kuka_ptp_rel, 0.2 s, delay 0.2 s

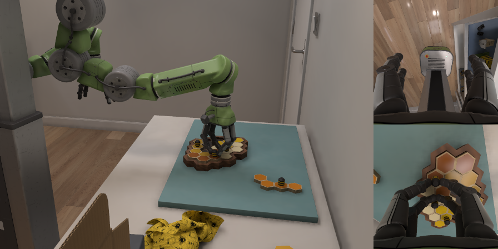R joints 74 -18 77 48 129 136 -22, 193 -593 64, -1 1 -100, 22 98 1, 12, tips 18 -14 146, 18 14 146, -18 6 143, -18 -5 143. L joints -30 -30 79 66 116 153 -124, 389 17 97, 0 0 -100, 0 -100 0, 126, tips 18 74 147, 18 -74 147, -18 -74 147, -18 74 147. Torso joints 698. Base. Camera -837 -947 579, 85 38 -37, 41 -91 0

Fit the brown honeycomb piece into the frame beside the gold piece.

R: GRIP(0.0)
R: SET_thumb({thumb_x 0.0, thumb_y -1.0, thumb_z 1.0})
